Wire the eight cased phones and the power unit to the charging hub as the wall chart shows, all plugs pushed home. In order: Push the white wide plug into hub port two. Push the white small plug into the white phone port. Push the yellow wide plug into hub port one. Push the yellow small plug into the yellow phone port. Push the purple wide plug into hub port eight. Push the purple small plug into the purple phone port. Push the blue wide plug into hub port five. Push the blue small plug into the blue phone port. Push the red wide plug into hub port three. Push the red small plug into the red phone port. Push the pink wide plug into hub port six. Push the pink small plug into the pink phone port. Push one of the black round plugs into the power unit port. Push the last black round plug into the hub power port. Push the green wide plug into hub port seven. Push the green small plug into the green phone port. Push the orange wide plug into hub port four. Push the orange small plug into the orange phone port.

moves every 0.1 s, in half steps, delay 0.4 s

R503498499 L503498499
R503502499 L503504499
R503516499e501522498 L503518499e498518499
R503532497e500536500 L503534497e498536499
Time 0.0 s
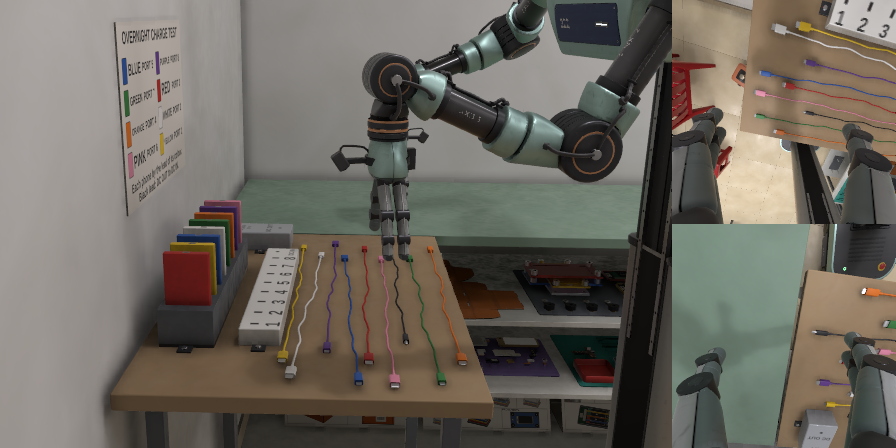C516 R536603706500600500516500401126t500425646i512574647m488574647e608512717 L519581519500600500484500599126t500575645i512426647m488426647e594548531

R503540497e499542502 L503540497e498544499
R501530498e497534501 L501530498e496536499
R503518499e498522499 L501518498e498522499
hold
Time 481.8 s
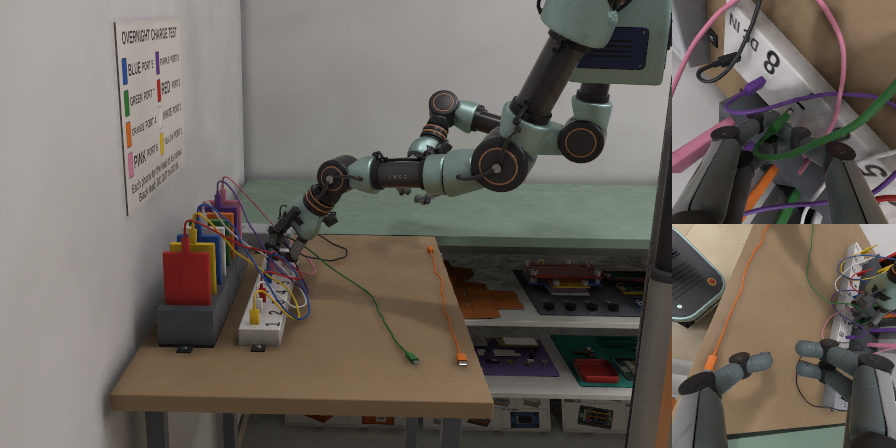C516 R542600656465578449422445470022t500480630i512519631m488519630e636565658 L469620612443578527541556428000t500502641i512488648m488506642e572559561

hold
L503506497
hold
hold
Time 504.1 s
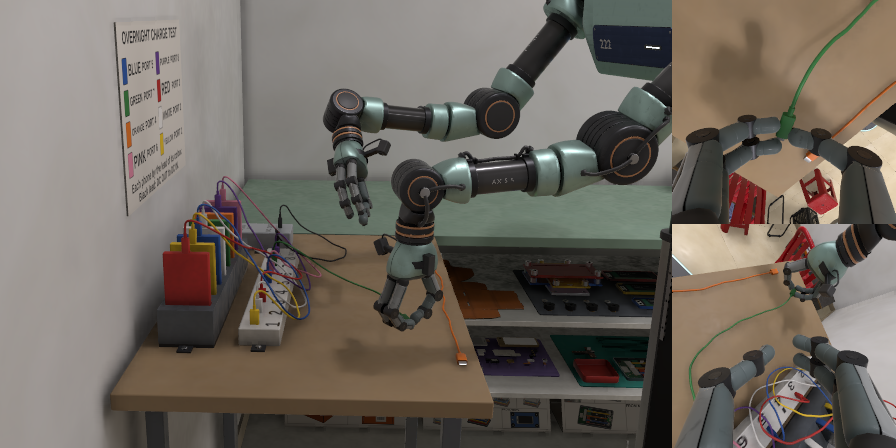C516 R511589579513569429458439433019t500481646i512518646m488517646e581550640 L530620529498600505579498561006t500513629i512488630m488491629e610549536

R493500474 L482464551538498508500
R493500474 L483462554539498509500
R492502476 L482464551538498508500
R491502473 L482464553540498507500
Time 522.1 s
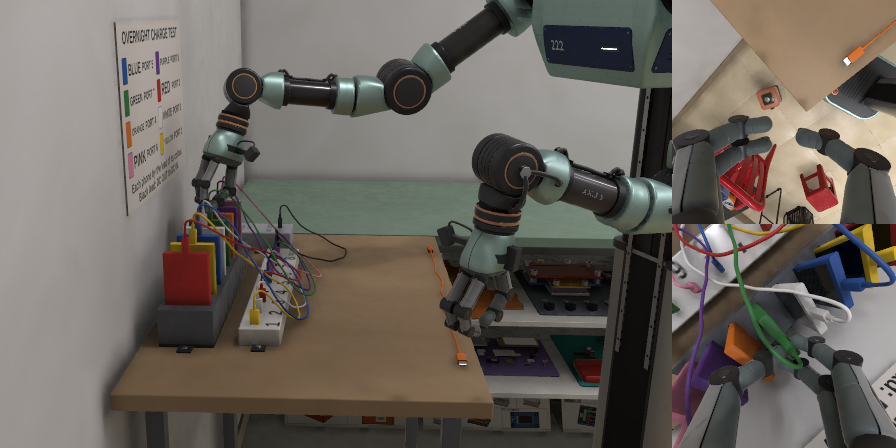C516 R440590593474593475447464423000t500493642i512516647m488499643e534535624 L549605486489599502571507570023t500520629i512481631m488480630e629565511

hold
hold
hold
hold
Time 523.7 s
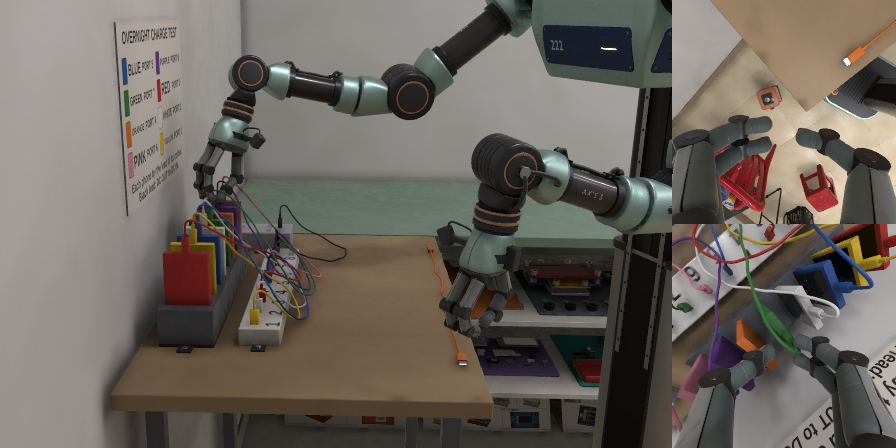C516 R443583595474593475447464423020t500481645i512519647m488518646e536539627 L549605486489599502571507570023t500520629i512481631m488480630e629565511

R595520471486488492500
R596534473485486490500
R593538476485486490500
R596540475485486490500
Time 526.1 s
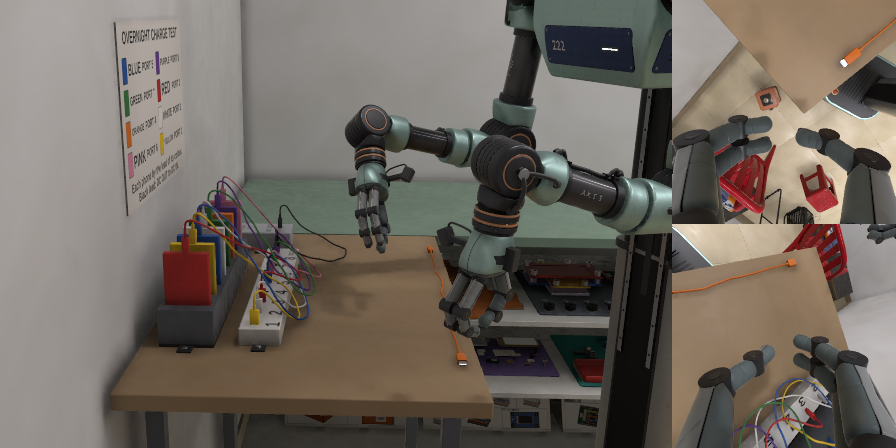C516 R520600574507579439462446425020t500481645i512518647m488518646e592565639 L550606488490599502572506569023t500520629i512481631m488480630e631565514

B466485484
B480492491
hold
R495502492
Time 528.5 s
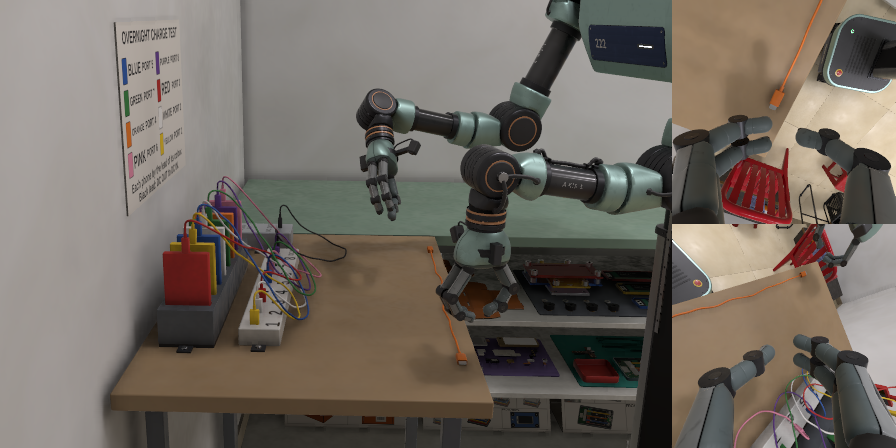C516 R524592601510572431457441432020t500481645i512518647m488518646e596558659 L555616520499600501594501534023t500520629i512481631m488480630e634562539

hold
hold
L502498501
hold
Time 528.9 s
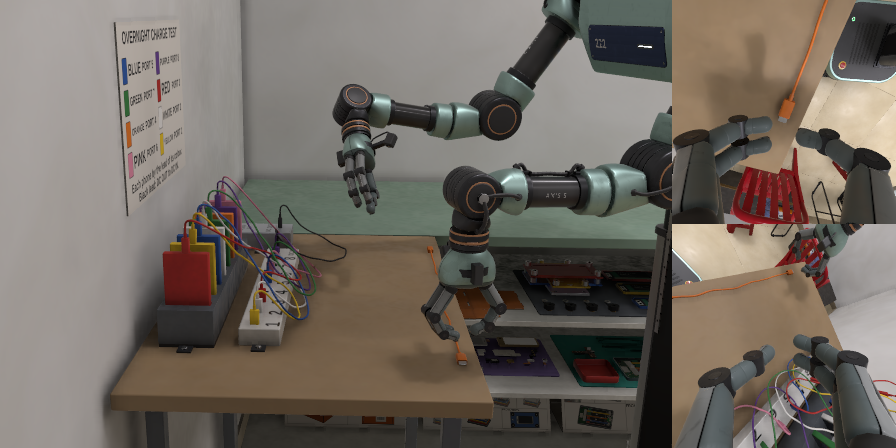C516 R515588598512569429457439433020t500481645i512518647m488518646e586553656 L551623520500600500597500526023t500520629i512481631m488480630e629560539

hold
hold
L504510501500498500500
L504524501500496500500
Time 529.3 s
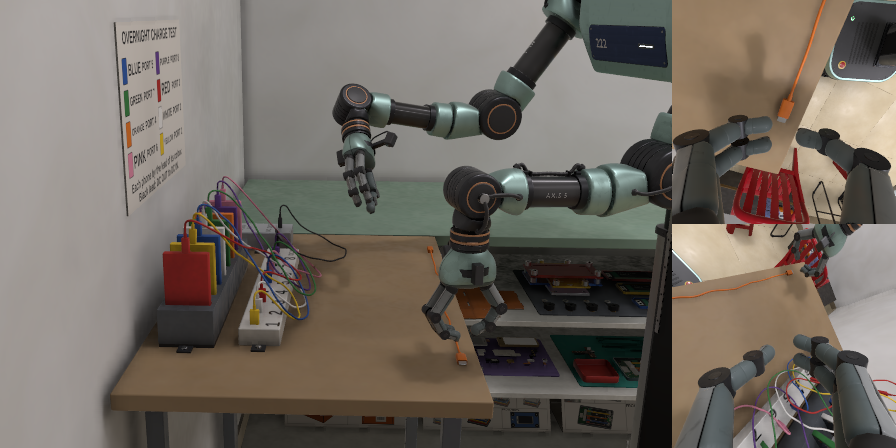C516 R515588598512569429457439433020t500481645i512518647m488518646e586553656 L552623520501600500597499526023t500520629i512481631m488480630e629560539

L504534501499494502500
L502540501499494502500
L504536500
L503524499
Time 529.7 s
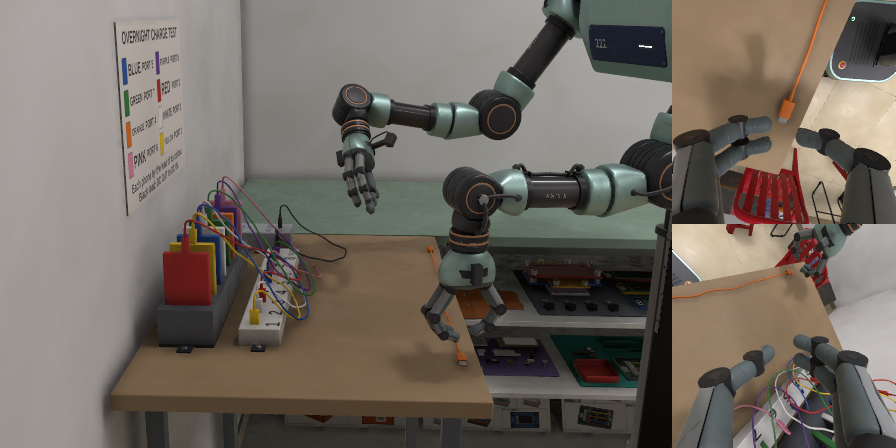C516 R515588598512569429457439433020t500481645i512518647m488518646e586553656 L552624521501600500597499526023t500520629i512481631m488480630e629560539

L502516501
L502510501
L502504501
hold
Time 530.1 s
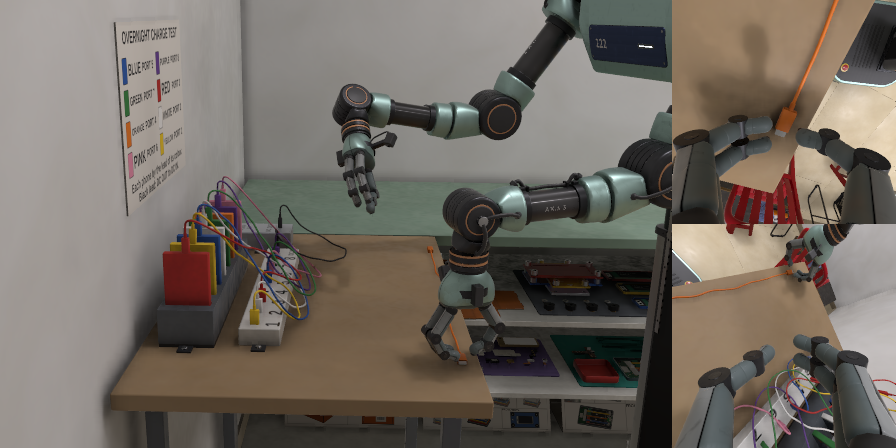C516 R515588598512569429457439433020t500481645i512518647m488518646e586553656 L552632521500600500596500530023t500520629i512481631m488480630e628560539

hold
L502500501
hold
L502500501
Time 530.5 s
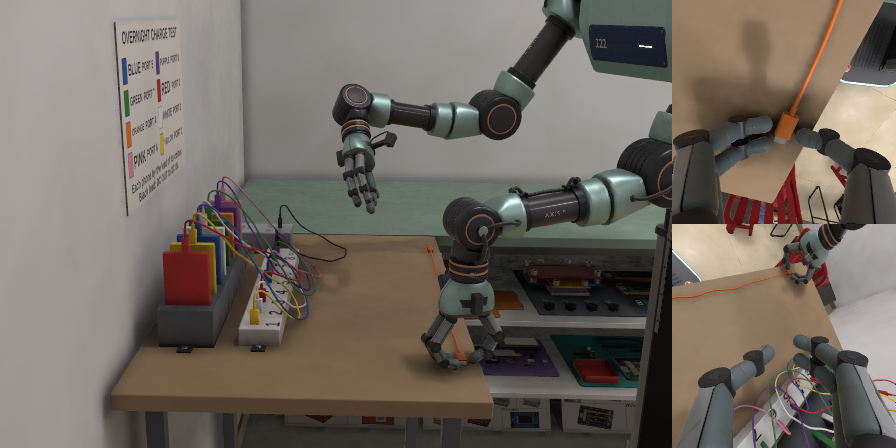C516 R515588598512569429457439433020t500481645i512518647m488518646e586553656 L552635521500600500596500530022t500520629i512481630m488480630e628560539

L502502501
Lt500496500i500505500m500505500
L502500501
hold
Lt500497500i500504500m500504500
Li500504501m500504501
Lt500502500i500504500m500499500
Lt500500499i500501500m500501500
Lt500496497i500502498m500503498
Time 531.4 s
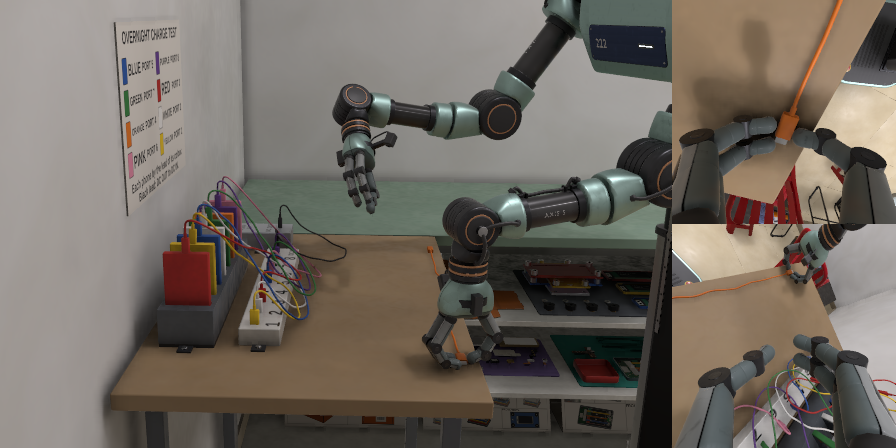C516 R515588598512569429457439433020t500481645i512518647m488518646e586553656 L552635521500600500596500530015t500517629i512485630m488485630e628560539

Lt500492496i500504497m500506497
Lt500492496i500505497m500506497
Lt500492497i500506498m500506498
L504500500
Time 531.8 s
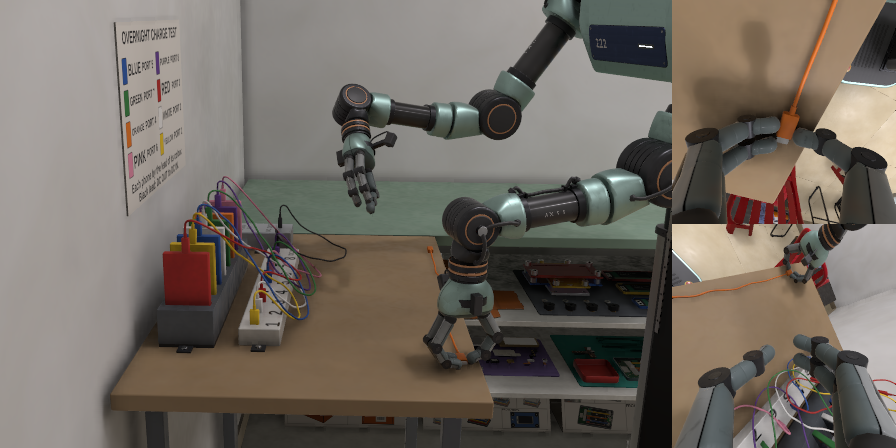C516 R515588598512569429457439433020t500481645i512518647m488518646e586553656 L552635521500600500596500530013t500517629i512488630m488486630e628560539

Lt500492496i500507497m500506498
hold
L502502501
hold
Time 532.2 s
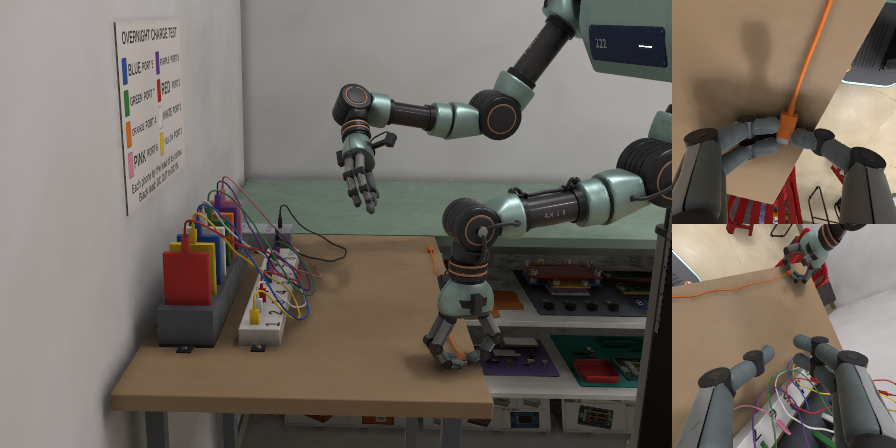C516 R515588598512569429457439433020t500481645i512518647m488518646e586553656 L552635521500600500596500530011t500515628i512488630m488488629e628560539

hold
R500498496 L503496499
R498500489 L502490501
R496500483 L498478506
R495498479 L493464512
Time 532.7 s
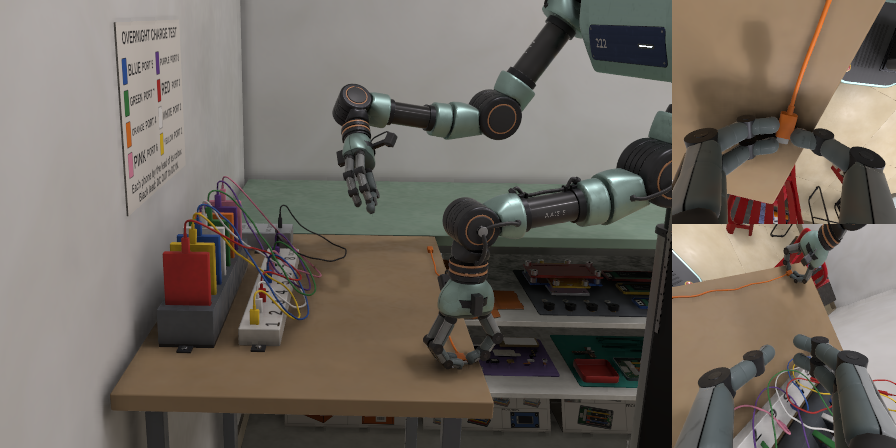C516 R515588598512569429457439433020t500481645i512518647m488518646e586553656 L552635521500600500596500530010t500515629i512488630m488488630e628560539

R493498478 L485448527
R493502478 L477436538503498499500
R492500477 L468440550511494500500
R492500477 L464450553520492499500
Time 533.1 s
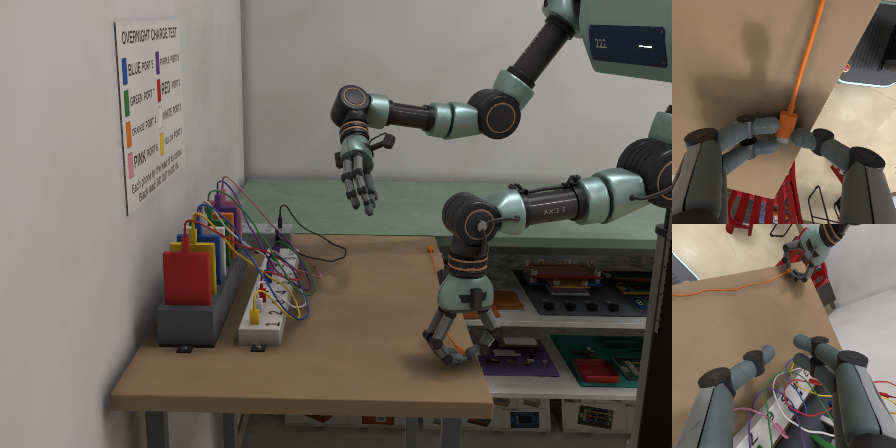C516 R514588595512569429457439433020t500481645i512518647m488518646e585552654 L551632522500600500596500530010t500515629i512488630m488488630e628560539

R492502476 L463460556528488500500
R492500476 L460464558532486500500
R494500476 L462468558534484500500
R494500476 L460466559536484501500
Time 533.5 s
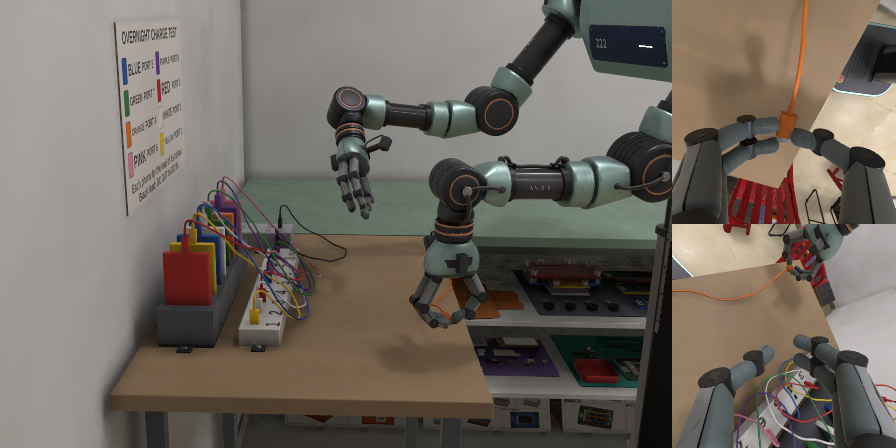C516 R512589590512569429457439433020t500481645i512518647m488518646e583550650 L545620531500600505595498532010t500515629i512488630m488488630e625558543

R493500478 L462466560536484501500
R493500478 L462466558534484500500
R493500478 L462468560536484501500
R493500478 L462468560535484503500
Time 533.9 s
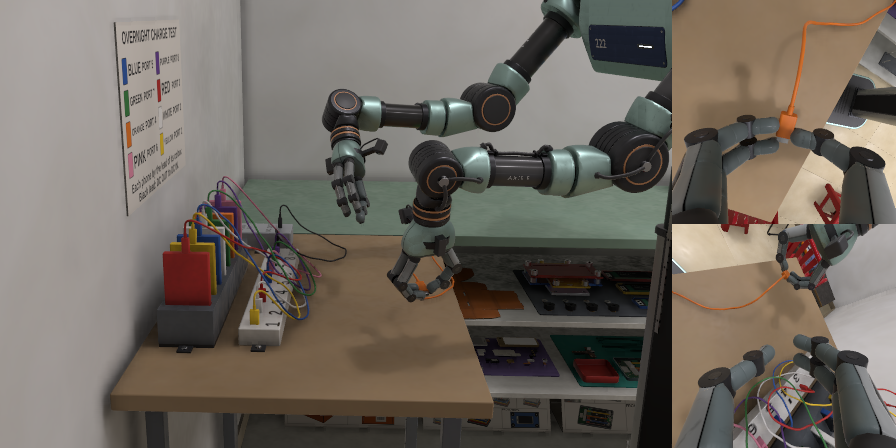C516 R509590585512569429457439433020t500481645i512518647m488518646e580548647 L537613544499596529591489541010t500515629i512488630m488488630e617554543

R492498477 L462468558533484502500
R493500478 L463470556532486502500
R495500481 L470474549528488500500
R499500487 L480480535522490500500
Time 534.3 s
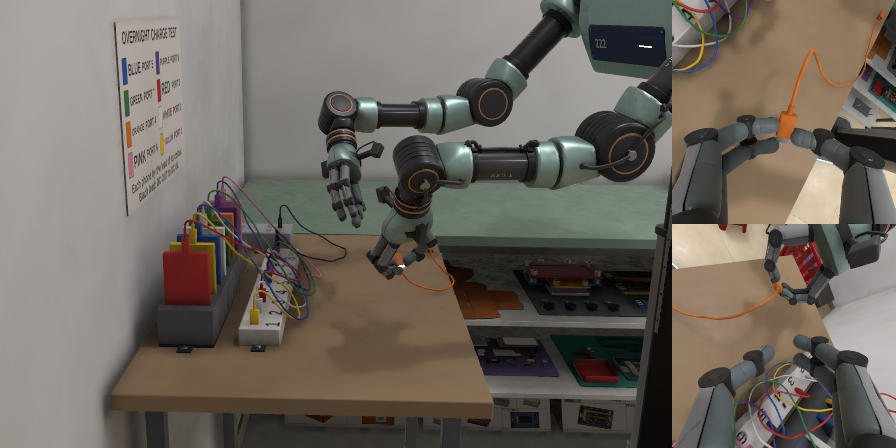C516 R507590580512569429457439433020t500481645i512518647m488518646e578545643 L527606558494585552585477547010t500515629i512488630m488488630e610550541

L491490518
L500496506504498501500
R504496501500498500500
hold
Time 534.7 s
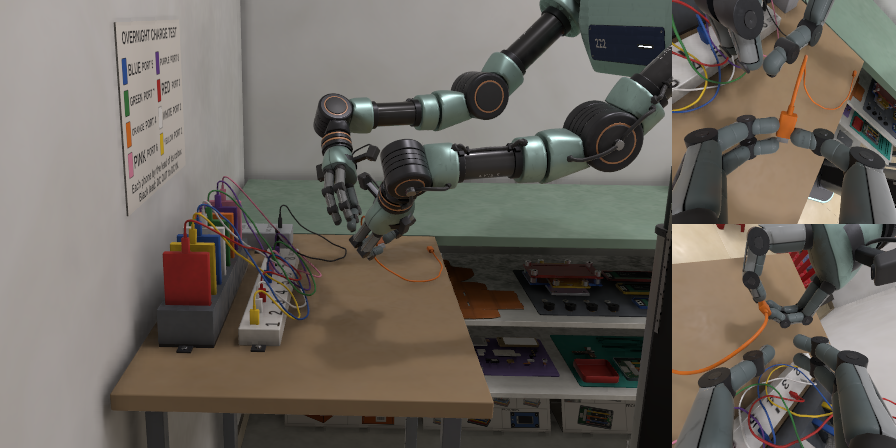C516 R505591576512569429457439433020t500481645i512518647m488518646e575541640 L520600569488572568581467549010t500515629i512488630m488488630e606546541

hold
hold
hold
R506498500
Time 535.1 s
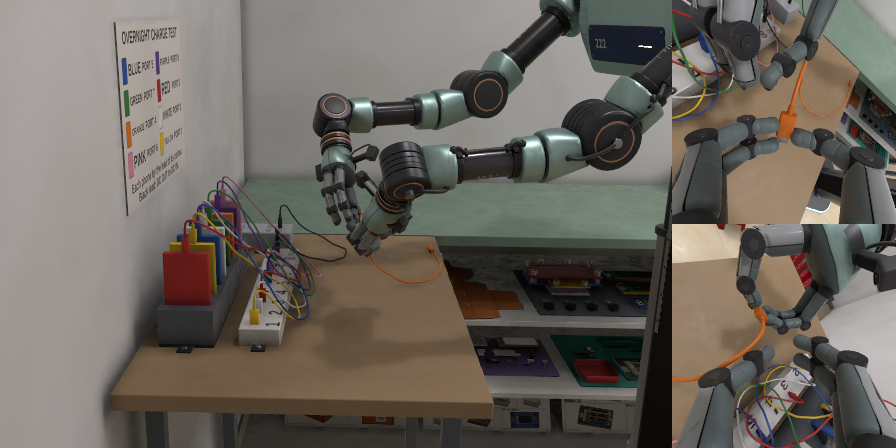C516 R505591575513569429457439433020t500481645i512518647m488518646e574540640 L519599571486570571580465549010t500515629i512488630m488488630e605545541

R514500501 L504496500
R525502501500498496500
R536504501497494492500
R540504501497494492500
R533508502498496493500
